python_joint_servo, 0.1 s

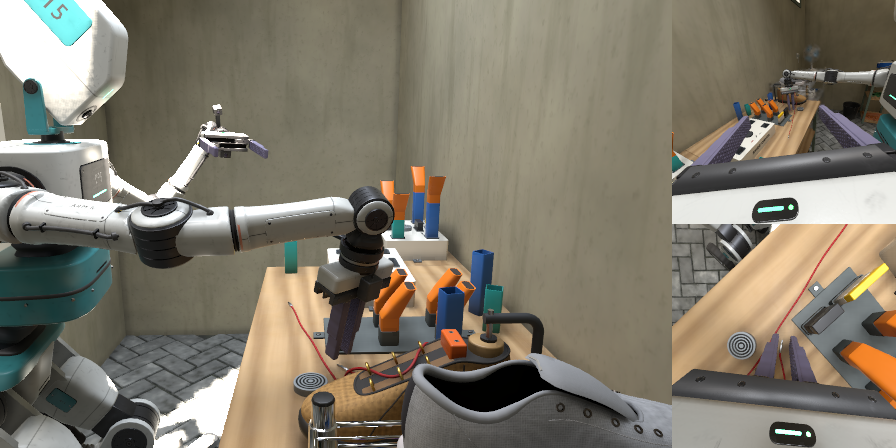R joints 85 28 -67 31 -97 103 -118, 597 -326 36, -13 22 -97, 85 53 0, 20. L joints 33 50 18 101 -58 89 -31, 439 274 323, 32 -94 -15, -94 -33 7, 128. Torso joints 214. Base. Camera 445 -1091 431, 18 96 -22, 98 -18 1
right.servo_j([1.479, 0.486, -1.176, 0.544, -1.687, 1.805, -2.066])
right.gripper.move(0.020)
left.servo_j([0.581, 0.877, 0.318, 1.760, -1.010, 1.556, -0.539])
left.gripper.move(0.128)
torso.move(0.214)
base.move(0.000, 0.000, 0.000)

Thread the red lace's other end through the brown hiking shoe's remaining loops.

right.servo_j([1.447, 0.592, -1.110, 0.791, -1.601, 1.858, -1.850])
right.gripper.move(0.024)
